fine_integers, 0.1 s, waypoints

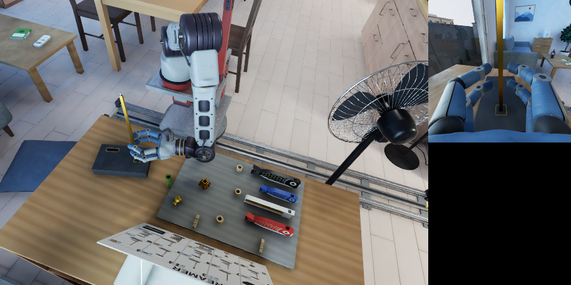R 783 31 131, 26 -97 -4, -97 -26 1, 26, tips 19 -21 147, 18 21 147, -18 21 147, -18 -21 146. Base. Camera 1245 403 854, -62 -12 -78, -30 95 9
78349,3113,13077,14383,-10957,13691,2595,1853,-2062,14685,1842,2133,14692,-1842,2106,14697,-1842,-2084,14607,0,0,0

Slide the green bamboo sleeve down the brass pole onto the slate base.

78415,6275,13077,14372,-10923,13668,3742,1853,-2662,14685,1842,2732,14691,-1842,2705,14697,-1842,-2684,14707,-1,-17,2
